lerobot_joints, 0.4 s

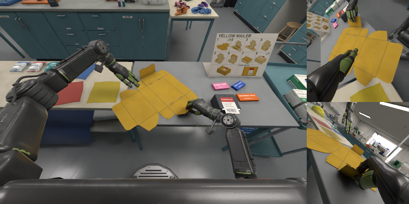R joints -6 20 6 106 67 -51 -50, 458 -211 850, 37 31 -87, 70 52 48, 0, tips 16 43 121, 21 56 124, 5 57 124, -13 57 122, -27 58 109. L joints 73 30 -71 61 91 -81 -59, 570 190 941, -2 26 -96, -6 96 26, 28, tips 55 -104 75, 27 -143 97, 4 -149 107, -18 -145 97, -40 -122 85. Torso joints 470. Base. Head 0 54. Camera 96 0 1429, 58 0 -81, 0 -100 0
{"right_j1.pos": -6.1, "right_j2.pos": 19.9, "right_j3.pos": 6.4, "right_j4.pos": 106.5, "right_j5.pos": 67.0, "right_j6.pos": -51.4, "right_j7.pos": -49.6, "right_grip.pos": 0, "right_thumb_x.pos": 16.0, "right_thumb_y.pos": 43.1, "right_thumb_z.pos": 121.2, "right_index_x.pos": 21.1, "right_index_y.pos": 55.9, "right_index_z.pos": 124.0, "right_middle_x.pos": 4.5, "right_middle_y.pos": 56.9, "right_middle_z.pos": 123.7, "right_ring_x.pos": -12.6, "right_ring_y.pos": 57.0, "right_ring_z.pos": 121.7, "right_little_x.pos": -27.3, "right_little_y.pos": 57.7, "right_little_z.pos": 109.1, "left_j1.pos": 73.2, "left_j2.pos": 30.3, "left_j3.pos": -70.6, "left_j4.pos": 61.4, "left_j5.pos": 90.7, "left_j6.pos": -80.9, "left_j7.pos": -59.2, "left_grip.pos": 29, "left_thumb_x.pos": 55.1, "left_thumb_y.pos": -103.7, "left_thumb_z.pos": 74.8, "left_index_x.pos": 26.9, "left_index_y.pos": -143.2, "left_index_z.pos": 96.9, "left_middle_x.pos": 4.0, "left_middle_y.pos": -149.3, "left_middle_z.pos": 107.1, "left_ring_x.pos": -17.6, "left_ring_y.pos": -145.1, "left_ring_z.pos": 97.2, "left_little_x.pos": -39.6, "left_little_y.pos": -122.4, "left_little_z.pos": 85.4, "t1.pos": 470.1, "forward.pos": 0.0, "left.pos": 0.0, "turn_left.pos": 0.0, "pan.pos": -0.1, "tilt.pos": 54.1}

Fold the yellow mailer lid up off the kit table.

{"right_j1.pos": -6.1, "right_j2.pos": 19.9, "right_j3.pos": 6.4, "right_j4.pos": 106.5, "right_j5.pos": 66.8, "right_j6.pos": -51.5, "right_j7.pos": -49.5, "right_grip.pos": 0, "right_thumb_x.pos": 18.0, "right_thumb_y.pos": 64.1, "right_thumb_z.pos": 111.2, "right_index_x.pos": 20.1, "right_index_y.pos": 40.6, "right_index_z.pos": 118.3, "right_middle_x.pos": 4.5, "right_middle_y.pos": 50.7, "right_middle_z.pos": 121.7, "right_ring_x.pos": -12.2, "right_ring_y.pos": 53.5, "right_ring_z.pos": 120.2, "right_little_x.pos": -27.6, "right_little_y.pos": 56.1, "right_little_z.pos": 109.1, "left_j1.pos": 73.2, "left_j2.pos": 30.3, "left_j3.pos": -70.6, "left_j4.pos": 61.4, "left_j5.pos": 90.7, "left_j6.pos": -80.9, "left_j7.pos": -59.2, "left_grip.pos": 29, "left_thumb_x.pos": 55.2, "left_thumb_y.pos": -103.6, "left_thumb_z.pos": 74.8, "left_index_x.pos": 26.9, "left_index_y.pos": -143.1, "left_index_z.pos": 96.7, "left_middle_x.pos": 4.0, "left_middle_y.pos": -152.6, "left_middle_z.pos": 102.9, "left_ring_x.pos": -17.5, "left_ring_y.pos": -145.0, "left_ring_z.pos": 97.2, "left_little_x.pos": -39.5, "left_little_y.pos": -122.5, "left_little_z.pos": 85.3, "t1.pos": 470.1, "forward.pos": 0.0, "left.pos": 0.0, "turn_left.pos": 0.0, "pan.pos": -0.1, "tilt.pos": 54.1}
